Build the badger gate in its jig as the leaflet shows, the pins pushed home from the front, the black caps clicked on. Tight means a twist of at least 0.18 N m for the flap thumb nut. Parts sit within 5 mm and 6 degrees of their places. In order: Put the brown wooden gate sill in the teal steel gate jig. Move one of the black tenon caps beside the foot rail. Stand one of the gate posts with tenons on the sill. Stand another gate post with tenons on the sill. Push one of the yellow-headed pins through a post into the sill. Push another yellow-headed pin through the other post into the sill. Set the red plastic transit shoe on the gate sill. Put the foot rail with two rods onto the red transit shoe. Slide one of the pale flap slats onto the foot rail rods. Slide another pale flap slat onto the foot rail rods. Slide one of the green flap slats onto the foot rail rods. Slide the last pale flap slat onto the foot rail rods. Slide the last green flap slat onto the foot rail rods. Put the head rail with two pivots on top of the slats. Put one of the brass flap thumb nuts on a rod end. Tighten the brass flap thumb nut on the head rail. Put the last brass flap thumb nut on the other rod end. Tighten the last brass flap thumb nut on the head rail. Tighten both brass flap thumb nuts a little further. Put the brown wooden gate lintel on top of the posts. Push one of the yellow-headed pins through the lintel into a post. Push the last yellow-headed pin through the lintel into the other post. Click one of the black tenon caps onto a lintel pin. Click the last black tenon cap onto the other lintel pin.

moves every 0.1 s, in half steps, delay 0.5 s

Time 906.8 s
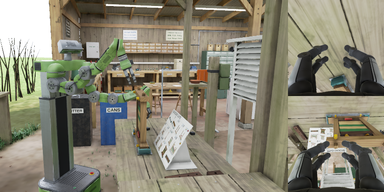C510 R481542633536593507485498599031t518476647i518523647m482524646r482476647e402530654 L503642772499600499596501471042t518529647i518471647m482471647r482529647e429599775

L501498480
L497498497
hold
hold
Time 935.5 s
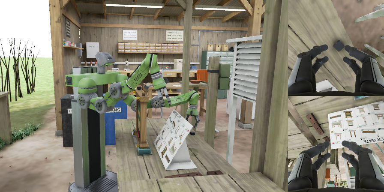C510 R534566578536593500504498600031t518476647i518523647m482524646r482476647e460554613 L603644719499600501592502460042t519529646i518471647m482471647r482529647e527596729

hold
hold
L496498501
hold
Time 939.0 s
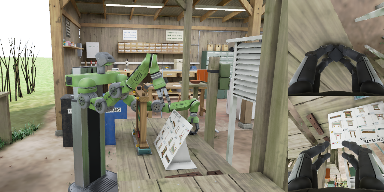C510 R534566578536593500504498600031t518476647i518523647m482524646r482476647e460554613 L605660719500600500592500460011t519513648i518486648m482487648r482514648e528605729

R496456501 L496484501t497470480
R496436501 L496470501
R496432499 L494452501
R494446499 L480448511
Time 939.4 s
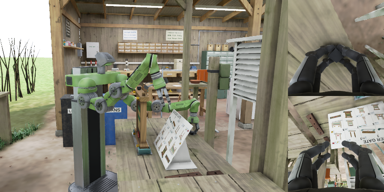C510 R534566578536593500504498600031t518476647i518523647m482524646r482476647e460554613 L605660719500600500592500460004t520509645i518489645m482491646r482512645e528605729

R492472502 L455462526
L429480540
L415490550500500502500
L407496553e424518527
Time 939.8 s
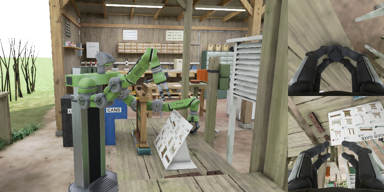C510 R534556578536593501504498600031t518476647i518523647m482524646r482476647e460545613 L605656719500600501592500460004t520509644i518489645m482491646r482512645e528604729

L404500556e418508527
L411500553e423504523
L426500543e440506517
L449500530e463506510
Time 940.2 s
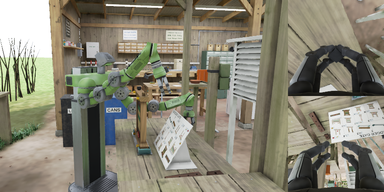C510 R534551578536593501504498600031t518476647i518523647m482524646r482476647e459536614 L594649725501600500592499460004t520509644i518489645m482491646r482512645e521605732

L476500513
hold
R498500500 L498500500
hold
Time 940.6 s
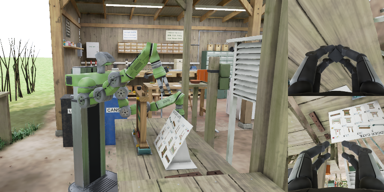C510 R534551578536593500504498600031t518476647i518523647m482524646r482476647e459537614 L575649737501600500592499460004t520509644i518489645m482491646r482512645e503609738

hold
R494498501 Li501546463m501546461r501454462
R494494501 L498492500
R496484501e500484500 L498482500e502484500
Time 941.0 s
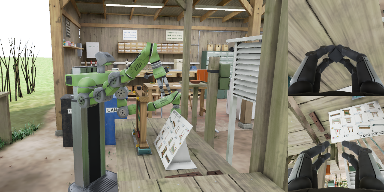C510 R534551578536593500504498600031t518476647i518523647m482524646r482476647e459537614 L571649740500600500592500460004t520509644i518489645m482491646r482512645e497610740

R496474501e500476500 L498472500e502476500
R494468501e502470500 L498464500t497470481i501546463m501546461r501454463e502468500
R494462501e502462500 L498460498i501546463m501546461r501454463e502462500
R496454501e500454500 L498452498i501546463m501546461r501454462e502456500
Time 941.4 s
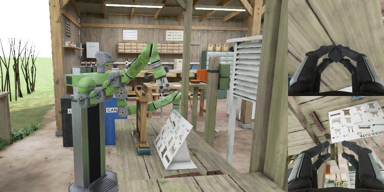C510 R534551578536593500504498600031t518476647i518523647m482524646r482476647e459537614 L571649740500600501592500460004t520509644i518489645m482491646r482512645e497610740

R496446501e498444500 L498446500i501546463m501546461r501454462e504450499
R496446501e498444500 L498444500i501546463m501546461r501454462e504448499
R494450501e500450500 L496448501i501546463m501546461r501454463e502452500
R494454501e500454500 L496452501i501546463m501546461r501454463e502454500
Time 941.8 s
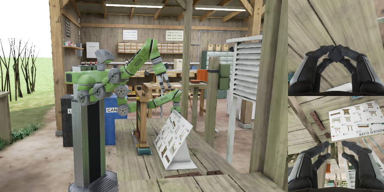C510 R534544578536593500504498600031t518476647i518523647m482524646r482476647e459531614 L571642740500600501592500460004t520509644i518489645m482491646r482512645e497605740

R496456501e502458500 L498456498i502546463m501546461r501454462e504456499
R496456501e502460500 L498456498i502546463m502546461r502454462e504458499
R496456501e502460500 L498454500i502546463m502546461r502454462e504458499
R494456501e502460498 L498454500i502546463m502546461r502454463e504456499
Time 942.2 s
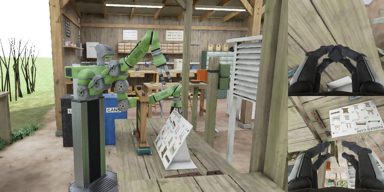C510 R534533578536593500504498600031t518476647i518523647m482524646r482476647e459519614 L571631740500600501592500460004t520509645i518489645m482491646r482512645e497594740

R494456501e502458500 L498454500i502546463m502546461r502454463e504454499
R494456501e502458500 L498454500i502546463m502546461r502454462e502456500
R494454501e502458500 L498452498i502546463m502546461r502453462e502456500
R494456501e502458500 L496452499i502546463m502546461r502454462e502456500
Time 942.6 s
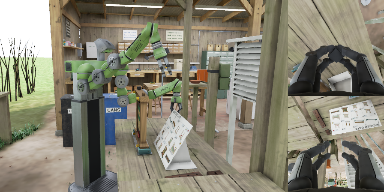C510 R534523578536593500504498600031t518476647i518523647m482524646r482476647e458509614 L571621740500600501592500460004t520509645i518489645m482491646r482512645e497584740

R494460501e502462500 L496458501i502546463m502546461r502454463e502458500
R494460501e502462500 L498458500i502546463m502546461r502454463e504460499
R496458501e502460500 L498456500i502546463m502546461r502453462e504458499
R496458501e504462499 L498456500i502546463m502546461r502453462e504458499
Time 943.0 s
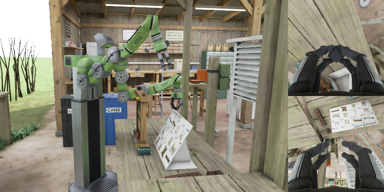C510 R534513578536593500504498600031t518476647i518523647m482524646r482476647e458499614 L571611740500600501592500460004t520509645i518489645m482491646r482512645e497574740

R494458501e502460500 L496456501i502546462m502546460r502454462e502458500
R494460501e502462500 L496456499t497471481i502546462m502546460r502454462e502458500
R494458501e502462500 L498456498i502546462m502546460r502454462e504458499
R494458501e502460500 L498456498i502546463m502546461r502454463e504458499
